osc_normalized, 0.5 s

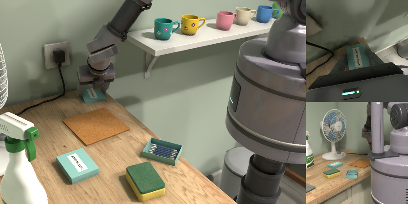R 636 -21 19, 30 -49 -82, -86 -52 0, 72. Camera 294 988 584, 11 -86 -49, -98 -16 7

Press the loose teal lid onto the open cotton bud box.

[-0.042, 0.033, 0.106, -0.001, -0.001, 0.014, -0.20]
